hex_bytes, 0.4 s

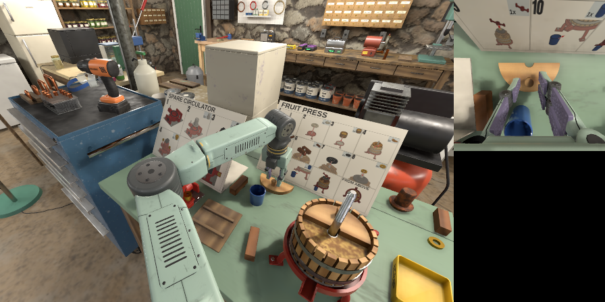R 177 505 545, 12 98 16, 81 0 -58, 34. Base. Camera 565, 0 58 82, 100 0 0

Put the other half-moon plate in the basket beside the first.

7E08068D07FE7FB800FE9800800800
